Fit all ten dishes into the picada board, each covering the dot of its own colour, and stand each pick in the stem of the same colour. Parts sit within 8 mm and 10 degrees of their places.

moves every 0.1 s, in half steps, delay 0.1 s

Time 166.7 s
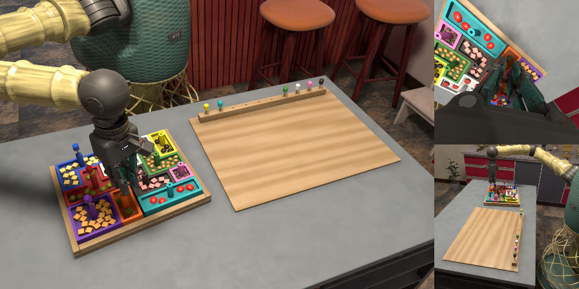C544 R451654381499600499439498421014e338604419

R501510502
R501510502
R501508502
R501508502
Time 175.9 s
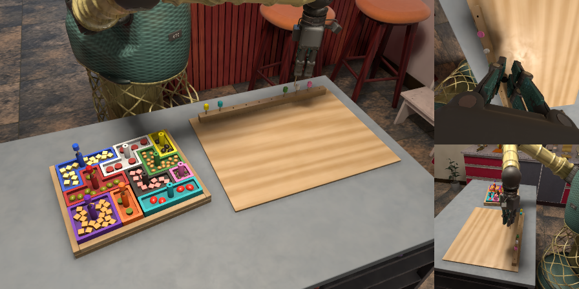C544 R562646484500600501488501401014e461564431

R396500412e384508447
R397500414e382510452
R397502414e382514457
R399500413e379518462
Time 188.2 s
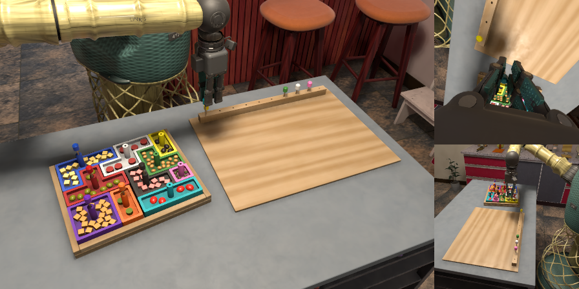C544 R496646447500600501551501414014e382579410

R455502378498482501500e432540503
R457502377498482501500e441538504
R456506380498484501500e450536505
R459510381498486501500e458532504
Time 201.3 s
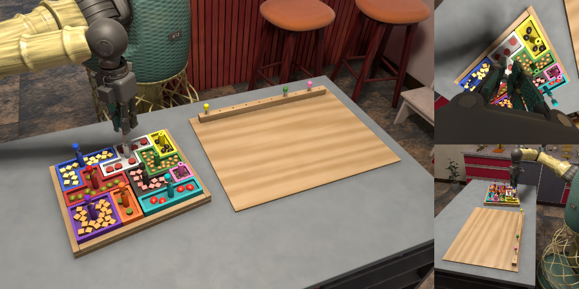C544 R442653428501600499589499454014e324617426

R501510502
R501510502
R500510500
R500510500
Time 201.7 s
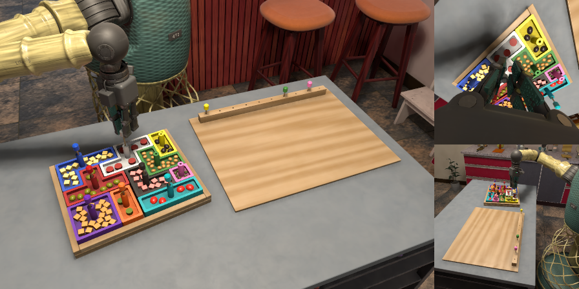C544 R443655428501600499589499454014e324617426

R501510502
R501508502
R501508502
R501510502
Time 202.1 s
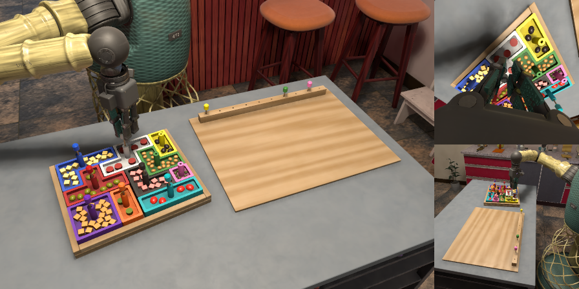C544 R442658428501600499589499454014e324618426

R501508502
R501506502
R500504500
hold
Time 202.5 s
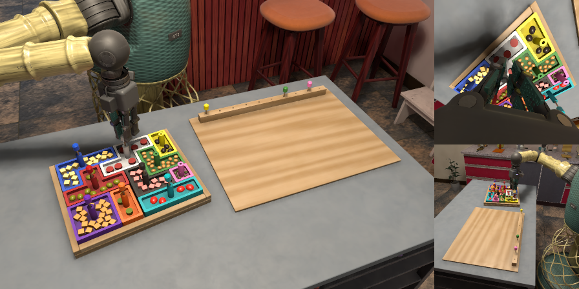C544 R442659428501600499589499454014e323619427

hold
R503500501500500500518
hold
hold
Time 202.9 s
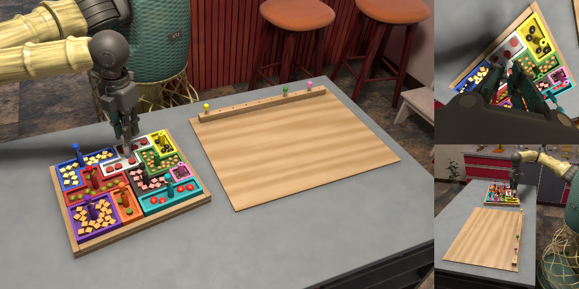C544 R443659428501600499589499454022e323619427

hold
hold
hold
R500486500
R501470502
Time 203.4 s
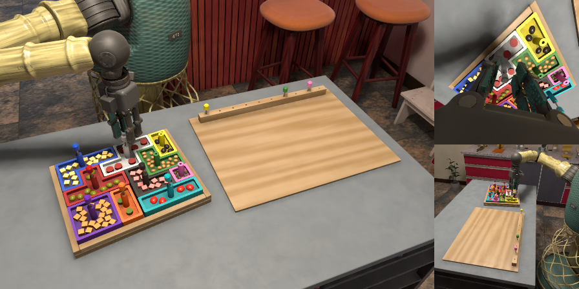C544 R443659428501600499589499454032e323619427

R507444506
R515428511
R532440520500502500500
R551464531500504500500
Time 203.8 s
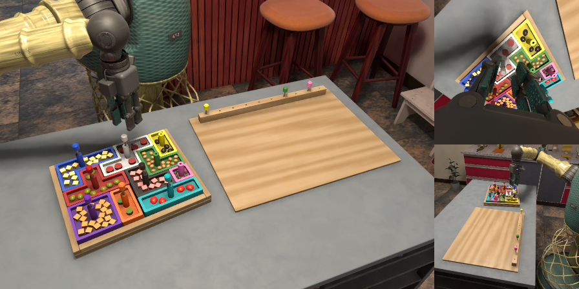C544 R445647430501600499589498454032e326615425

R576482545500504500500
R597494558500506500500e599422456
R609500568503508501500e620420454
R613500571502510499500e631422461
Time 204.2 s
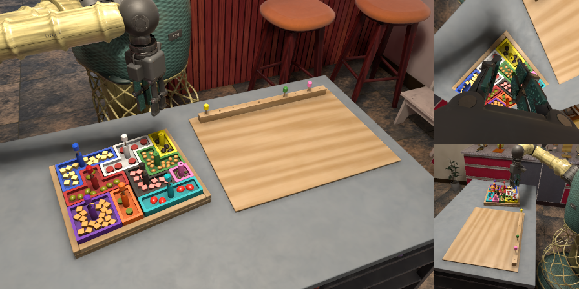C544 R462644440501600498587499450032e341601417

R615500572502510499500e636422467
R616500574501510497500e642426478
R618500574501510497500e645434485
R618500574501510497500e649442494
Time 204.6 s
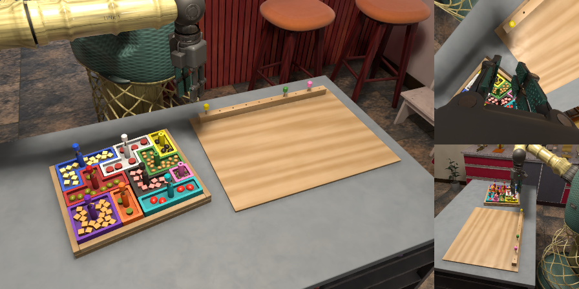C544 R486644455500600499583499444032e371583411

R615502572504510499500e646448504
R615500572504510499500e643454512
R615498572501510497500e641460519
R617500572501510497500e640466526
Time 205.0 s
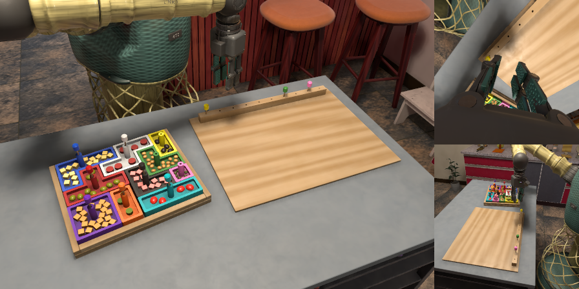C544 R510644471499600500578500438032e403571411

R617500572501510497500e636474534
R615500572501512497500e632478540
R613500571501510497500e627484544
R612500569501510497500e623488550
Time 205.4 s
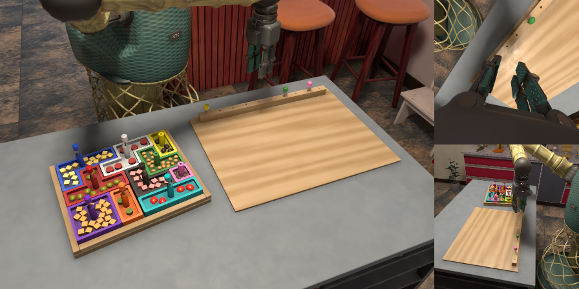C544 R534644486500600500573500432032e433565419

R602500562501508497500e605494548
R585506552501506497500e588500542
R562524538501504497500e568510529
R545546525501504497500e552520518
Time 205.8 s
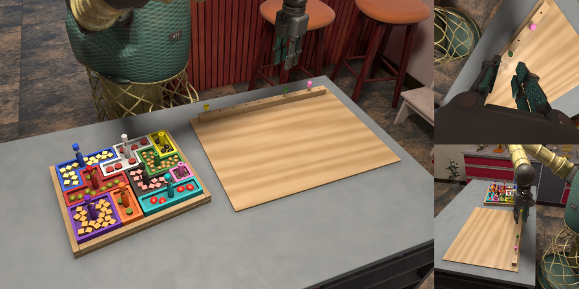C544 R554645498500600500570500428032e456563429

R527568515e537530507
R514576507e528534500
R505560502e518526497
R500540500e509518496
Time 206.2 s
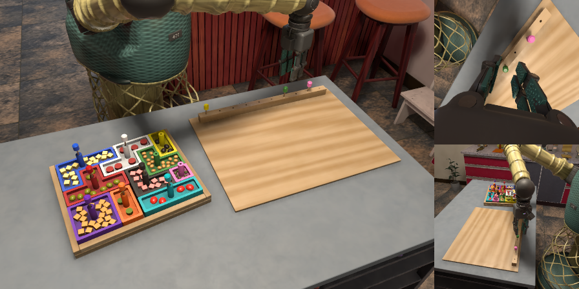C544 R559659501500600501569500427032e466569432

R500520500
R500508500
hold
hold
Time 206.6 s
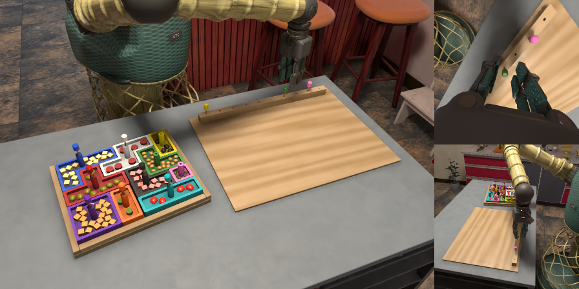C544 R559663501501600501569500427032e467571431

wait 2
R498512501
R499522503500502500500
R501530502
R501532502
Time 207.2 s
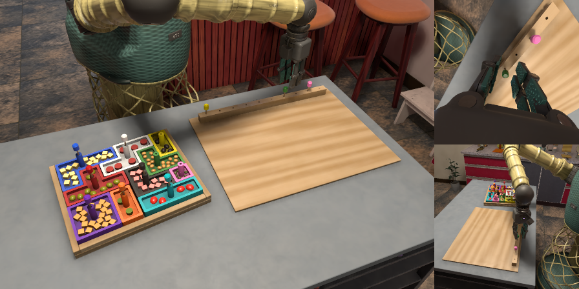C544 R559665501501600501568500427032e468572431

R501524502e507518495
R500512500e505514496
Re501504497
hold
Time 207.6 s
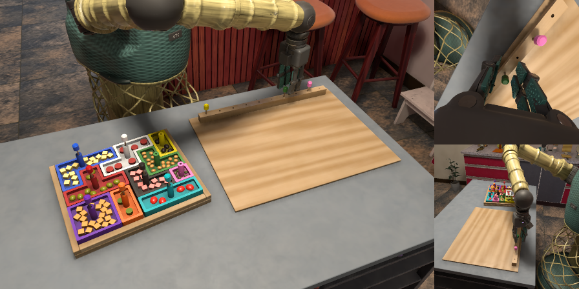C544 R559670501501600501568500427032e469575431

hold
R501500502501500502500
hold
hold
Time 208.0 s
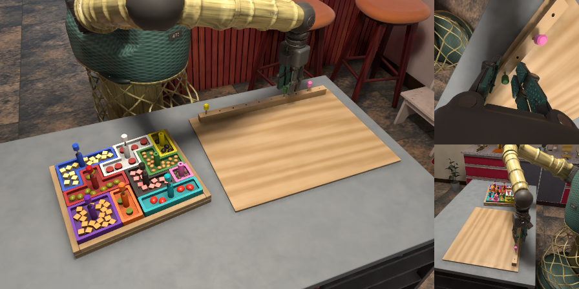C544 R559670502501600501568500427032e470575431

R500500500500500500474
hold
hold
hold
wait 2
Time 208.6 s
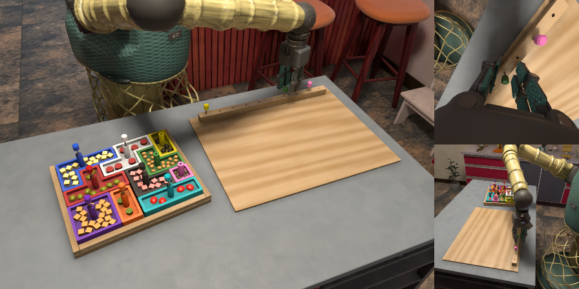C544 R559670502500600501568501427032e470575431

hold
hold
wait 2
R500486500
R500470500
